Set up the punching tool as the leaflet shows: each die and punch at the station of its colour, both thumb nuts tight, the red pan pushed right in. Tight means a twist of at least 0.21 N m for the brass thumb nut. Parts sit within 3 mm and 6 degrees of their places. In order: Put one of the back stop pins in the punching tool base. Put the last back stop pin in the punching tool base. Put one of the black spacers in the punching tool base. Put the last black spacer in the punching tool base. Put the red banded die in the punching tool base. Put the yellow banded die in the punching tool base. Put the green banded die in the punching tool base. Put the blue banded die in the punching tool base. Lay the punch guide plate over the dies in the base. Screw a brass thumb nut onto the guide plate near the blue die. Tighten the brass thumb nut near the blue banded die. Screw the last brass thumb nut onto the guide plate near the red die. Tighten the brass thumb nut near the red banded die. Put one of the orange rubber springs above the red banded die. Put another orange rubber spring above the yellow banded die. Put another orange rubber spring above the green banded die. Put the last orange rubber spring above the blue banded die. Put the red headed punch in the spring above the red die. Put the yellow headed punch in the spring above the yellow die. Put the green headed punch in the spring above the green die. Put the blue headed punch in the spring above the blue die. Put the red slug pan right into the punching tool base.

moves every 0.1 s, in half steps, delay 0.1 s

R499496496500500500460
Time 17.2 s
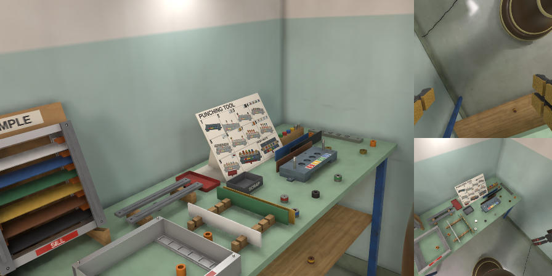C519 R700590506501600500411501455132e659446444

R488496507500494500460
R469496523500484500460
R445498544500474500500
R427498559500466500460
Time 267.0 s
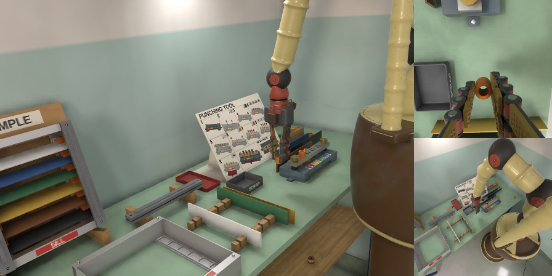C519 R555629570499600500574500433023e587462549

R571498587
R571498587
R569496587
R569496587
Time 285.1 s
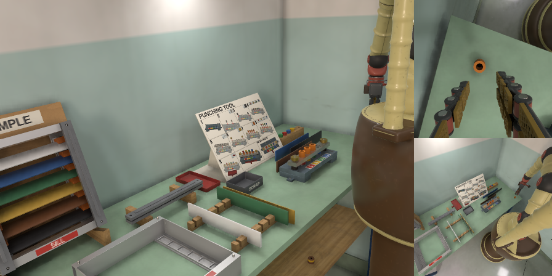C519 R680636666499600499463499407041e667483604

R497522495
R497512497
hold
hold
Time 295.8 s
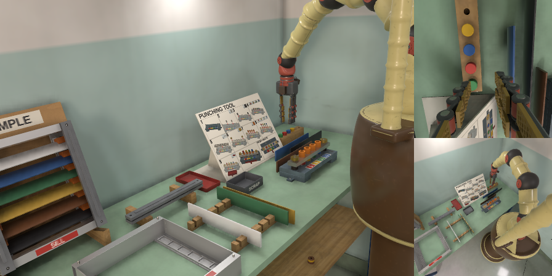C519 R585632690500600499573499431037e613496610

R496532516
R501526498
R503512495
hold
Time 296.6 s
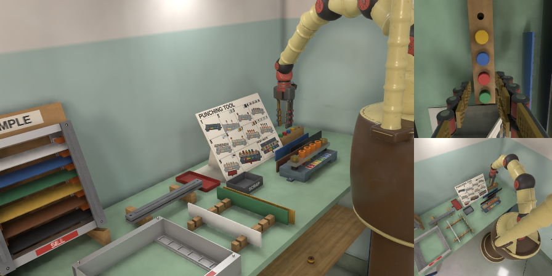C519 R583639694500600500573500431037e612506614

R505528497
R505538495
R502534499
R501524498
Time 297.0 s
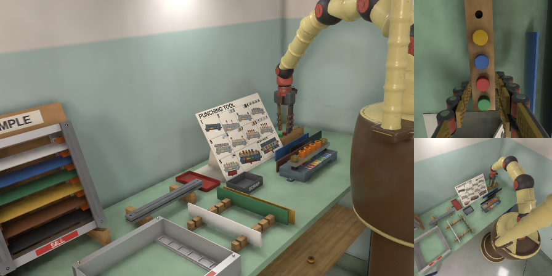C519 R584646694500600500573500431037e612510615

R501514498
hold
hold
hold
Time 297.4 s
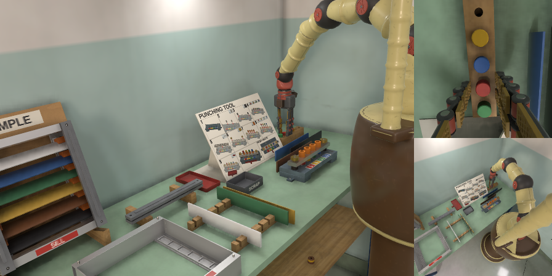C519 R584649694500600500573500431037e612513616

hold
R501498498500500500464
hold
hold
hold
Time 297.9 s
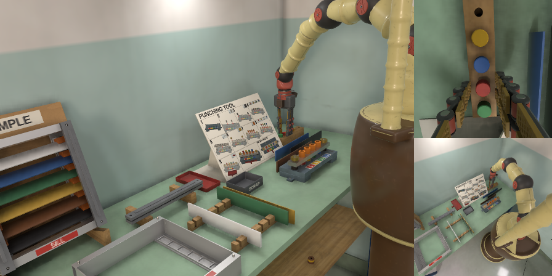C519 R584649694500600500573500431037e612513616

hold
hold
hold
hold
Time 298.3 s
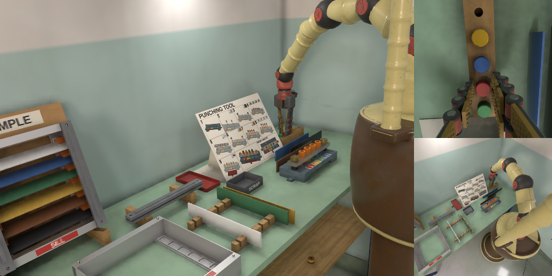C519 R584649694500600500573500431022e612513616

hold
hold
hold
hold
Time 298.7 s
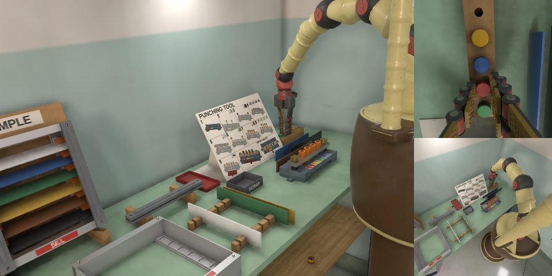C519 R584649694500600500573500431020e612513616

R501472498
R501446498
R501418496
R501404489
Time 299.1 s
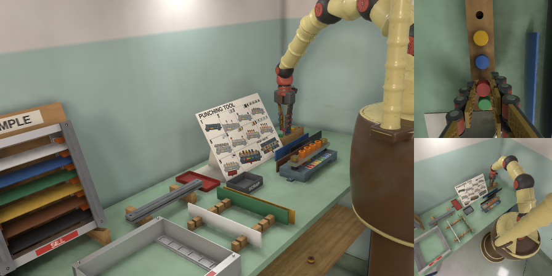C519 R584642694500600500573500431020e612509615

R500400471
R500412446
R502440421
R501464402
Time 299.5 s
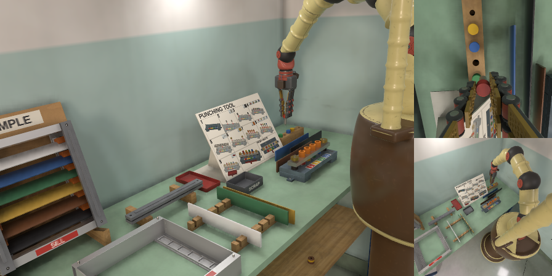C519 R584623686500600501573501431020e613491608

R502486392
R502492392
R502498392
R500496392
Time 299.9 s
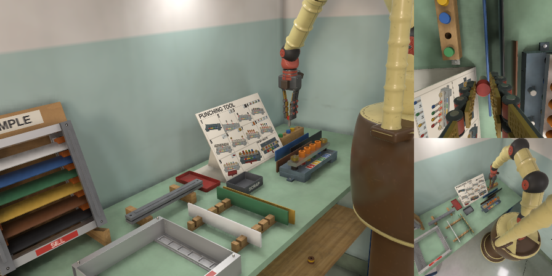C519 R584621663500600501573501431020e613476597

R502496392
R502496392498498501500
R504496391
R504496391
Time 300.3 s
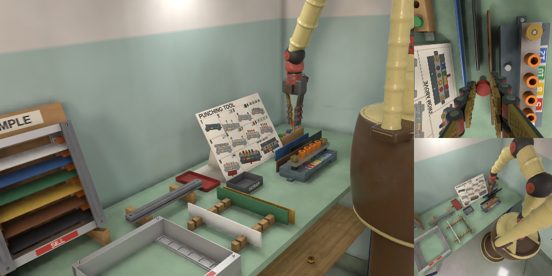C519 R584621640500600501573501432020e612467586

R505496393
R503498396498500499500
R503496404
R503498418
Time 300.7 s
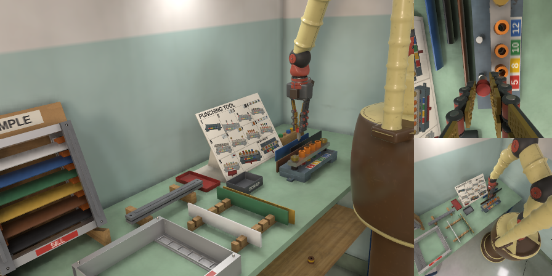C519 R584621617500600501573500432020e611461575

R503502441
R504506462
R504508482
R502510493
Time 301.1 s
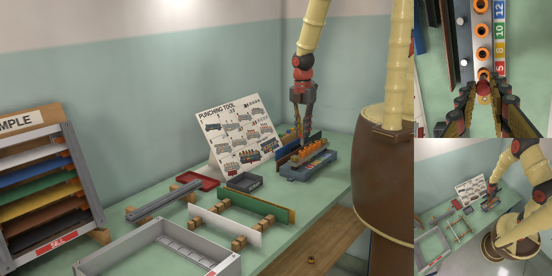C519 R584622606500600500573500432020e610458569

R501508498
R502504499
R504502499
hold
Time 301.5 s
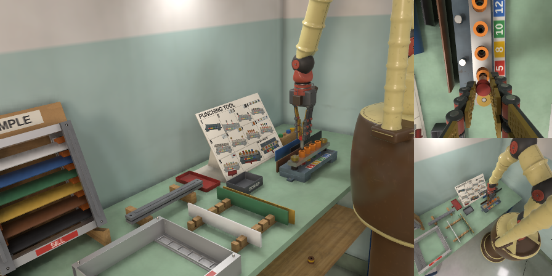C519 R583624606500600500573500432020e609460570

hold
hold
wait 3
R501502498
R499510498
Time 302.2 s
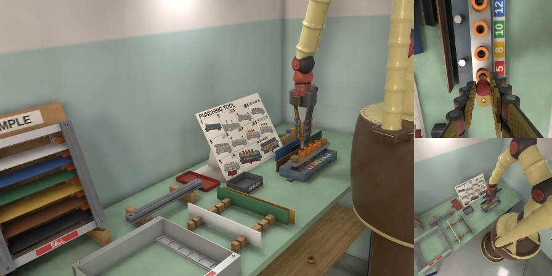C519 R583625606500600500573500432020e609460570

R499516498
R501520498
R502520499
R502520499
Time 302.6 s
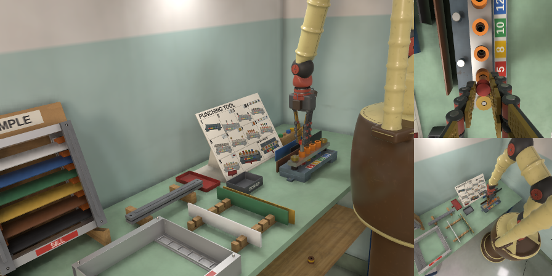C519 R583629606500600500573499432021e607463572

R502524499
R504528499
R502512499
hold
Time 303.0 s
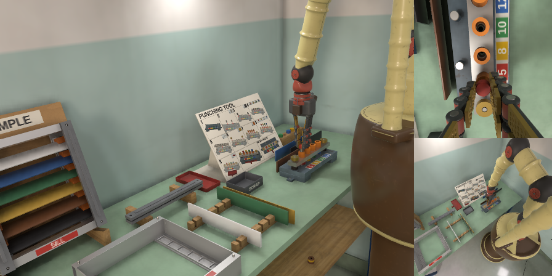C519 R583634606500600500573499432020e605467575

hold
hold
hold
hold
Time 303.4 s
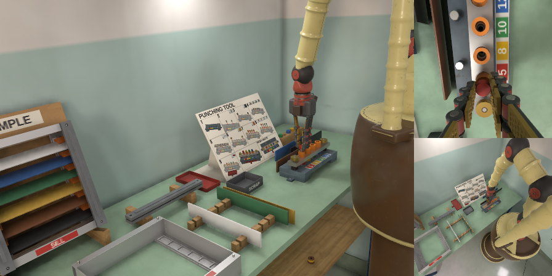C519 R583634606500600500573500432020e605467574

R502502501
R503508503
R503512503
R502510501
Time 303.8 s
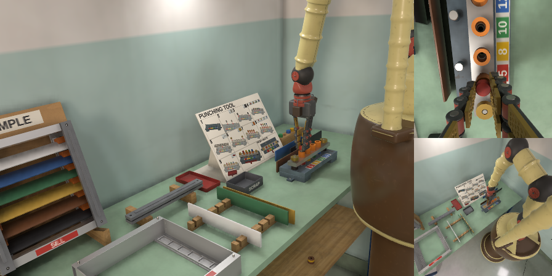C519 R583636606500600500573500432020e605469576

hold
hold
hold
R502498499500500500516
hold
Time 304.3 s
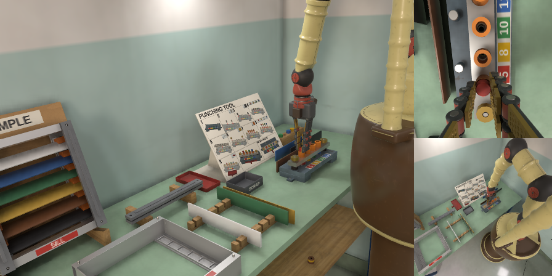C519 R583637606500600500573500432020e604469576

hold
hold
hold
R504498499
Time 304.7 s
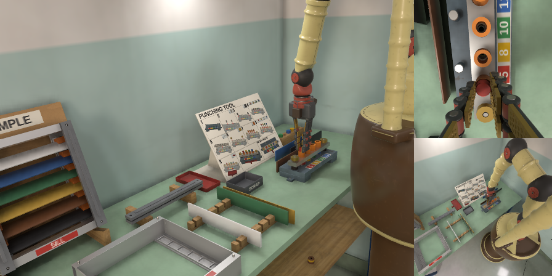C519 R583637606500600500573500432023e604469576

hold
hold
hold
hold
R502472499
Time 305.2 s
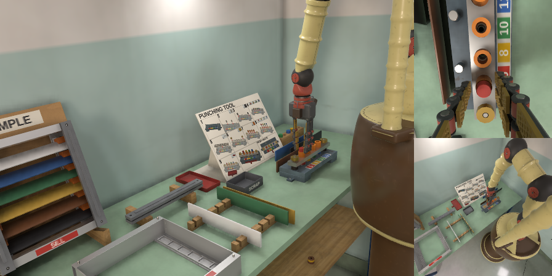C519 R583637606500600500573500432037e604469576

R504450507
R506448540
R511462572
R512478600
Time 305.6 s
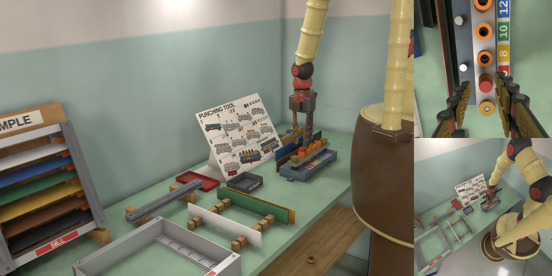C519 R584630609500600500573500432037e608464574

R512494608
R513498610
R514496608
R514496608
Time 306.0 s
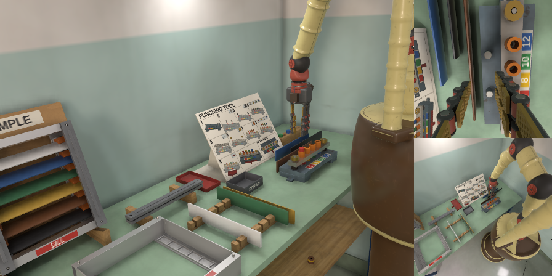C519 R586627632500600499573499432037e611468584

R514496608502500501500
R514496608
R514498608
R515498610
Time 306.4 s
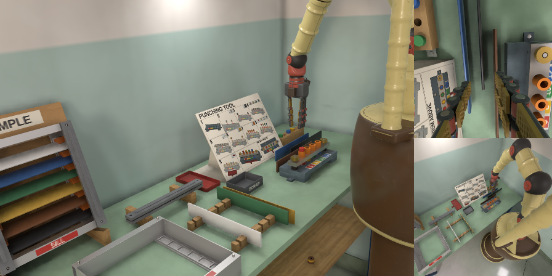C519 R589627656500600499573499432037e615476595

R515498610
R512496608
R514496608
R512496608
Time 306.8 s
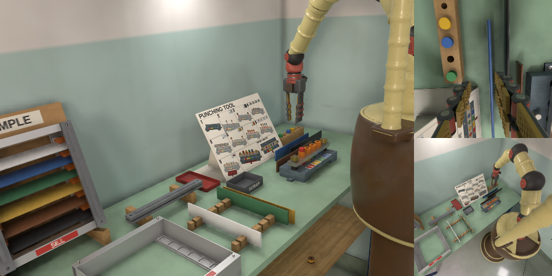C519 R592627680500600499573499432037e617487606

R513500604
R511520588
R510542568
R505548534
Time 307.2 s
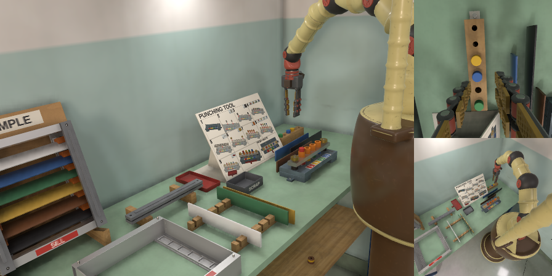C519 R595629702500600499573499432037e619503616

R500540508
R497524497
R498514494
hold
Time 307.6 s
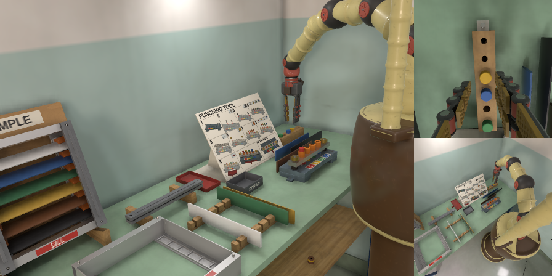C519 R595638707500600499573499432037e619514620

hold
hold
hold
hold
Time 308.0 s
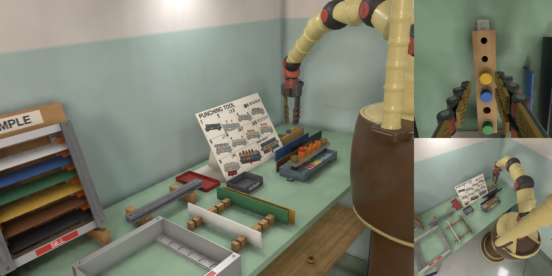C519 R595639707500600500573500432037e619514620

hold
R499496496
R498496494
hold
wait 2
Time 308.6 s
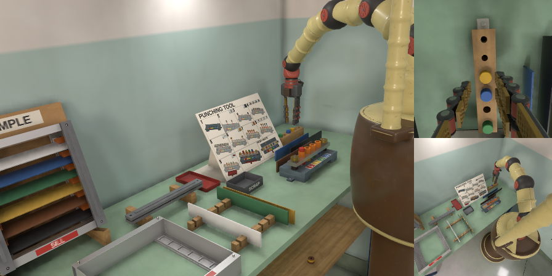C519 R595639707500600500573500432037e619514619

R505512497
R509528495
R509536495
R504530499
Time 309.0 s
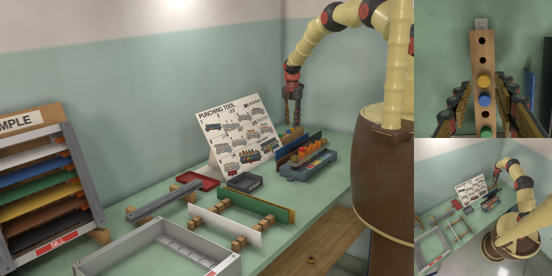C519 R596644707500600500573500432037e619516620

R503524495
R501514496
hold
hold
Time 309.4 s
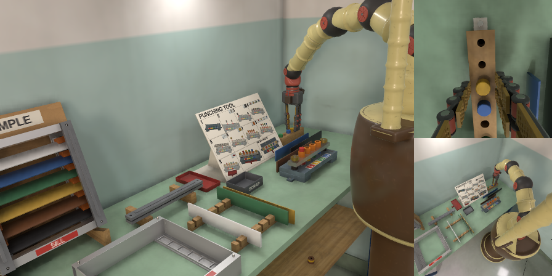C519 R596649707500600500573500432037e619521621

hold
R501496498500502500464
hold
hold
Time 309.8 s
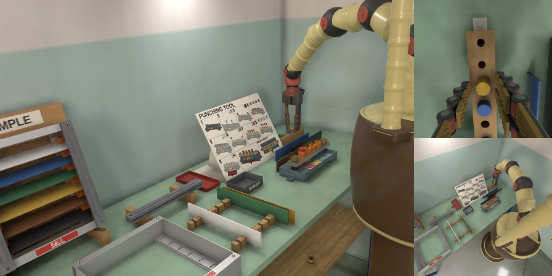C519 R596649707500600500573500431037e619521621

hold
hold
hold
hold
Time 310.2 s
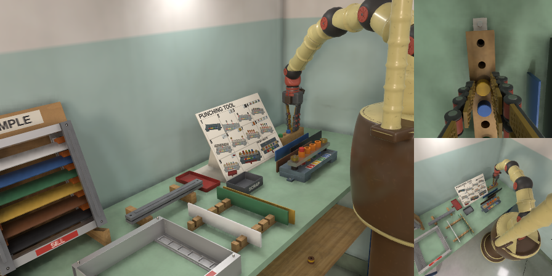C519 R596649707500600500573500431021e619521621

hold
hold
hold
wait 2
R499474496
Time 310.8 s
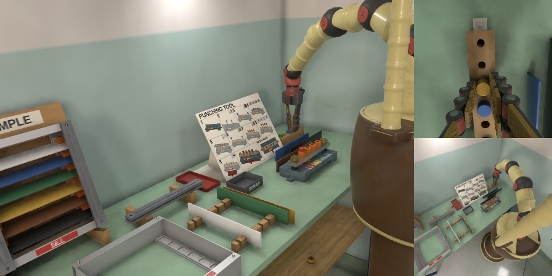C519 R596649707500600500573500431020e619521621

R499448496
R499416498
R500400494
R499392482
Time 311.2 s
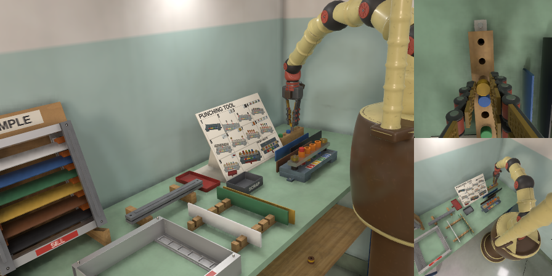C519 R596640707500600500573500431020e619513619

R498400461
R497422435
R495446412
R495472396
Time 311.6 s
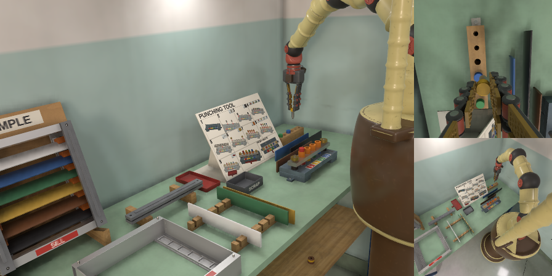C519 R596620699500600501573501431020e620493612

R494488392
R495496389
R494496392
R496496391498498501500
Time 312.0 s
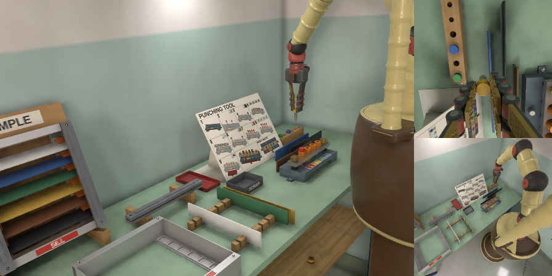C519 R594617677500600501573501431020e619477601

R495498389
R495496389
R496496391498500499500
R496496393
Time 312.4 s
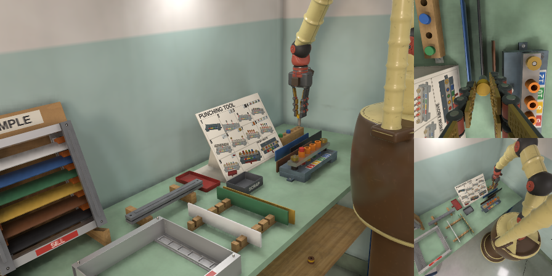C519 R593617654499600501573501432020e618467589

R496498393
R496496391
R496498393
R498504407
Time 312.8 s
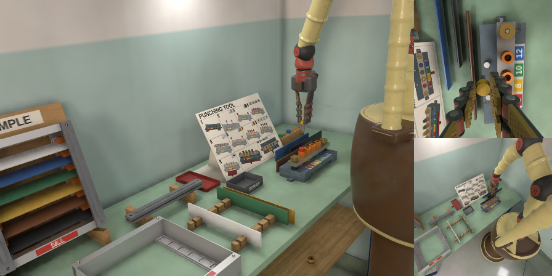C519 R591617631500600501573500432020e617460578

R500512423
R500520452
R502526477
R502522493
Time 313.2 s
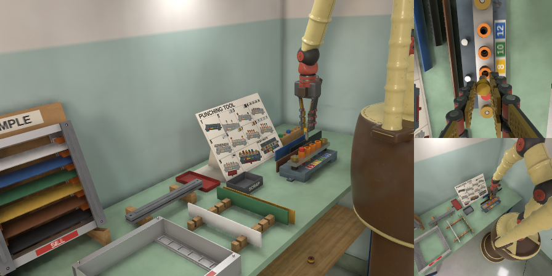C519 R590619614500600500573500432020e615458572

R501514498
R503506497
R503504497
R503502497
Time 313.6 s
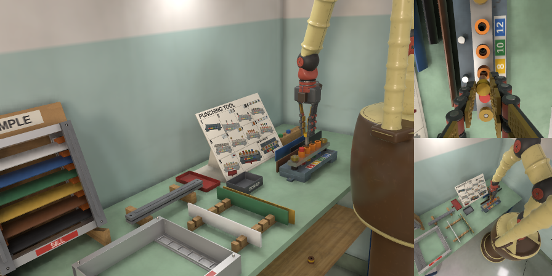C519 R590624614500600500573500432020e614460574

hold
hold
hold
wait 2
R504498501
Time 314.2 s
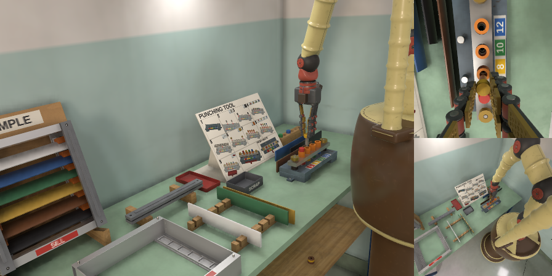C519 R590625614500600500573500432020e613461574

hold
R504498501
hold
R504496499
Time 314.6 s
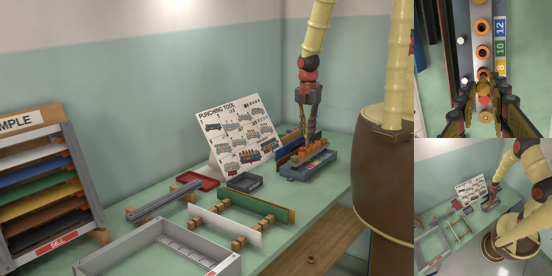C519 R590625614500600500573500432020e613461574

hold
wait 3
R504504499
R504510499
R504516499
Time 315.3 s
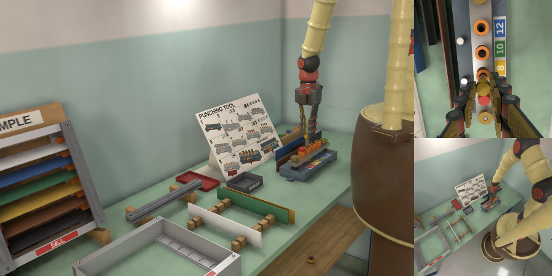C519 R591626614500600500573500432020e613461575

R502518499
R502520499
R502518499
R503516497
